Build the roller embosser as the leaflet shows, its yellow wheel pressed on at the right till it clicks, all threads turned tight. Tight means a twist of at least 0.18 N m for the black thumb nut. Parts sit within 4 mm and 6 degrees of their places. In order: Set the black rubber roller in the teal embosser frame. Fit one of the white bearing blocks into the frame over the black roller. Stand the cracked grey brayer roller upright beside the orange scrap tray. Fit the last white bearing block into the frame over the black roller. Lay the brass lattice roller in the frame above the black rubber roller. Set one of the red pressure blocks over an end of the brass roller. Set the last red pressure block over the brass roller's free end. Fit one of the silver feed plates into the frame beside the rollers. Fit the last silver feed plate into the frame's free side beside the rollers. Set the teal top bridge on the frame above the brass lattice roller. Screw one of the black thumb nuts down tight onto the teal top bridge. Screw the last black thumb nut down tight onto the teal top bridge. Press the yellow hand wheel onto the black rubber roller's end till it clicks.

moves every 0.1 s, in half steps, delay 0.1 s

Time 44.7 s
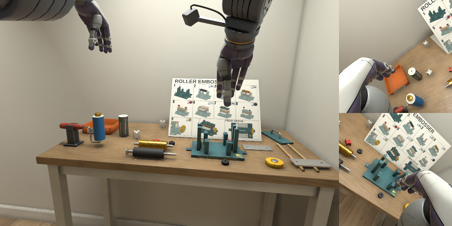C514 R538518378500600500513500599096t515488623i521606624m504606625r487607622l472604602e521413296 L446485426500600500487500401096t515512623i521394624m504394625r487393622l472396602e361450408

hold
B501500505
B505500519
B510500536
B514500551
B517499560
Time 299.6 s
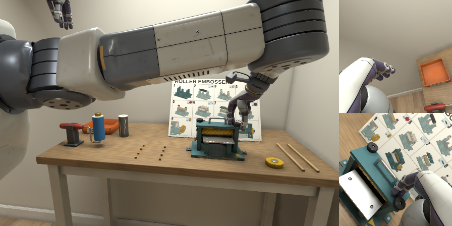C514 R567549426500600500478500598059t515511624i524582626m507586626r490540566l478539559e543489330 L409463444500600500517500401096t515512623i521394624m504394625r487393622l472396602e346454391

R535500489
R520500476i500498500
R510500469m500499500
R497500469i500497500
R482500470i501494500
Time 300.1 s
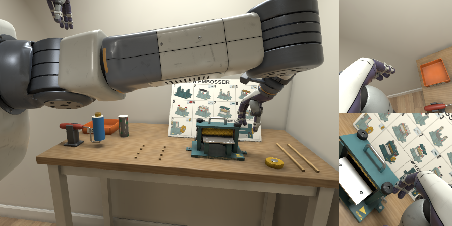C514 R574549422500600500479500598059t514511624i523586626m506583626r490540566l478539559e542489328 L409463444500600500517500401096t515512623i521394624m504394625r487393622l472396602e346454391

R457500475
R437500482i502497500
R444500499i502502500
R455502516i501502500
R473504529i500503500m502506501
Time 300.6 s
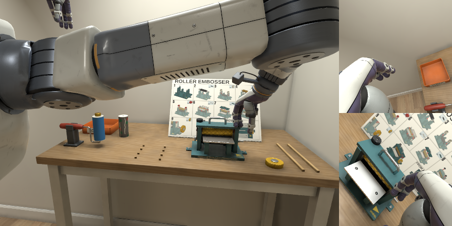C514 R565549417501600501479500598053t514511624i524579625m505577625r490540566l478539559e540486321 L409462443500600500517500401096t515512623i521394624m504394625r487393622l472396602e346454391

R485506535m501508501
R502506535m501509501
R517504532m500509501
R539500525
R553500515m499499500
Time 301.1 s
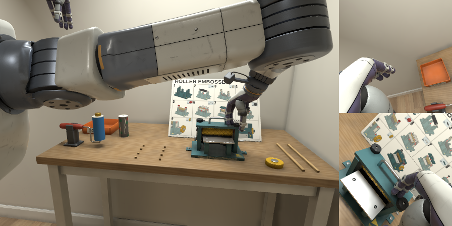C514 R563549424500600500478500598058t515511624i524582625m507585625r490540566l478539559e542487327 L409463444500600500517500401096t515512623i521394624m504394625r487393622l472396602e346454391

R549500502m499497500
R536500488m499496500
R521500477i500498500
R509500471i500497500
R497500469
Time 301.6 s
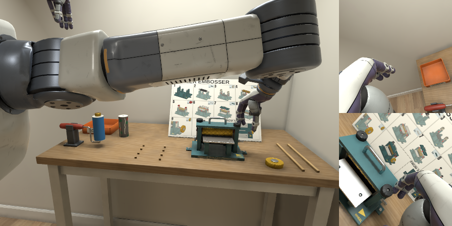C514 R574549423500600500478500598059t514511624i524586625m506582626r490540566l478539559e543490329 L409463444500600500517500401096t515512623i521394624m504394625r487393622l472396602e346454391

R483500468i501494500
R457500475i502493500
R436500484i502496500e487472466
R441500500i502501500
R454502514i500503500m502504500
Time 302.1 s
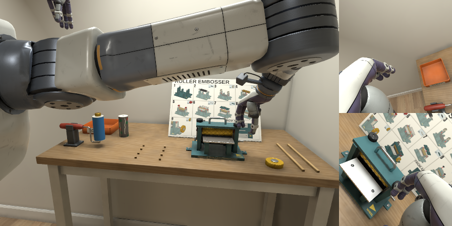C514 R567549417501600501480500598053t514511624i524579625m505577625r490540566l478539559e540485321 L409462443500600500517500401096t515512623i521394624m504394625r487393622l472396602e346454391

R470504527i500503500m502507501
R484506534i500503500m502509501
R500504538m501509501
R511502535m500506501
R509500521m499499500
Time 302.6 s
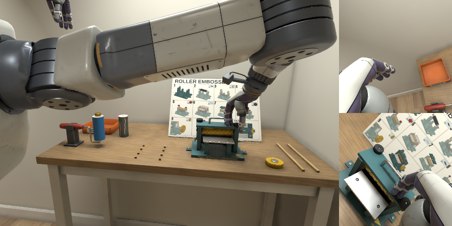C514 R562549424500600500478500598058t515511624i524582625m507585625r490540566l478539559e542486327 L409463444500600500517500401096t515512623i521394624m504394625r487393622l472396602e346454391

Rm499497500
Ri500503500
hold
Ri500504500
R504502505t500512500i500496500m500488500
R513502509500498500500
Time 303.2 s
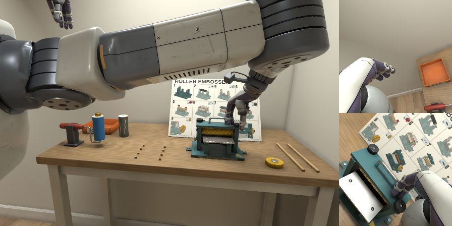C514 R563549425500600500478500598055t515511624i523580625m506582625r490540566l478539559e542486328 L409463444500600500517500401096t515512623i521394624m504394625r487393622l472396602e346454391

R516502513t500506500i500495500m500495500
R513502509500498500500t500503500i500495500m500502499
R510502507500496500500i500495500
R507500508t501500500i501500500m500497500
R502500513t501505499i500499500m499493499r500500499l501500499
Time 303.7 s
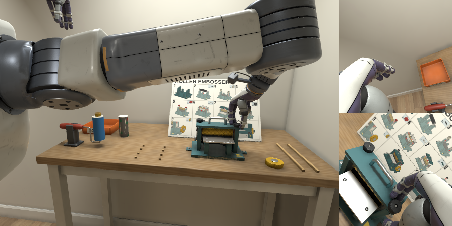C514 R566550428500600500476500597038t515522624i524572625m507577625r490540566l478539559e543489332 L409463444500600500517500401096t515512623i521394624m504394625r487393622l472396602e346454391

R500500513t501512497i499495499m499490498r500500497l501500497
R499500511t501516497i499492499m500490498
Ri499493499r500500497l501500497
R499498502500498500500t499494502i501503501m500504502r500500502l500500502
Rt499491502r500500502l500500502
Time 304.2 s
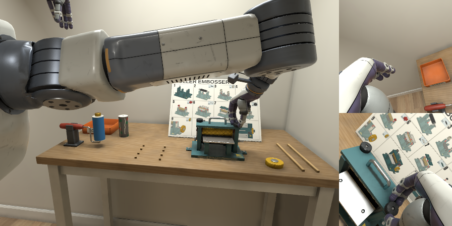C514 R566550430500600500476500597020t516530623i523566624m506564623r490540562l479539556e543489334 L409462443500600500517500401096t515512623i521394624m504394625r487393622l472396602e346454391

R498500504500500500500t499490502m500506502
Rt500496500m500502500r500500502l500500502
Rt500508500i500495500m500495500
hold
Ri500494500m500495500
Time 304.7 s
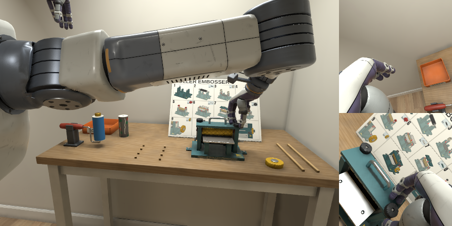C514 R566549430500600500475500597028t515525625i524568626m506568625r490540566l479539560e543489334 L409463444500600500517500401096t515512623i521394624m504394625r487393622l472396602e346454391

Rt500501500i500494500m500495500
Rt500501499i500494500m500495500
Ri500494500m500495500
Ri500499500
Rt502517495i498493497m500494497r500500498l500500499
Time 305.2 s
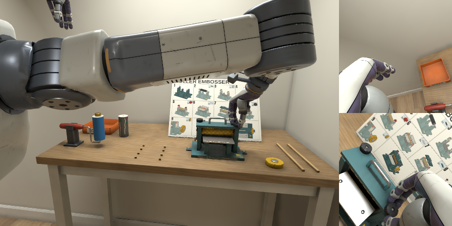C514 R566549430500600500475500597020t515526625i524561626m506561626r490540566l479539560e543489334 L409463444500600500517500401096t515512623i521394624m504394625r487393622l472396602e346454391

R500502500t503532489i497486495m499488494r500500497l500500497
Rt504536485i497483493m499486492l501500497
R500500500500506500500t504529489i498486494m500489494r500500497l501501497
R500502500500534500500r500500497l501501497
R502502501500562500500i497486495
